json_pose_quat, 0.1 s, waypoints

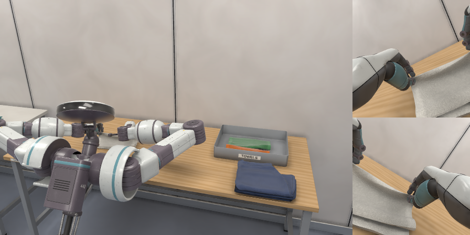R 792 94 875, 54 13 -83, 83 9 55, 1, tips 22 49 151, 30 71 154, 6 70 154. L 770 319 880, 57 -1 -82, -82 -10 -56, 0, tips 23 -50 151, 30 -70 154, 6 -70 154. Base. Camera -904 -743 1799, 88 27 -40, 28 -96 -2
{"right": {"position": [0.792, 0.094, 0.875], "rotation": [0.169, 0.630, 0.720, 0.237], "gripper": 0.001, "thumb": [0.022, 0.049, 0.151], "index": [0.030, 0.071, 0.154], "middle": [0.006, 0.070, 0.154]}, "left": {"position": [0.770, 0.319, 0.880], "rotation": [0.194, -0.707, 0.643, -0.224], "gripper": 0.000, "thumb": [0.023, -0.050, 0.151], "index": [0.030, -0.070, 0.154], "middle": [0.006, -0.070, 0.154]}, "base": [0.000, 0.000, 0.000]}

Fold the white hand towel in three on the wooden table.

{"right": {"position": [0.780, 0.093, 0.884], "rotation": [0.169, 0.630, 0.721, 0.236], "gripper": 0.000, "thumb": [0.022, 0.056, 0.149], "index": [0.030, 0.063, 0.151], "middle": [0.006, 0.067, 0.152]}, "left": {"position": [0.759, 0.317, 0.889], "rotation": [0.194, -0.707, 0.643, -0.223], "thumb": [0.023, -0.058, 0.149], "index": [0.030, -0.062, 0.151], "middle": [0.006, -0.066, 0.152]}}
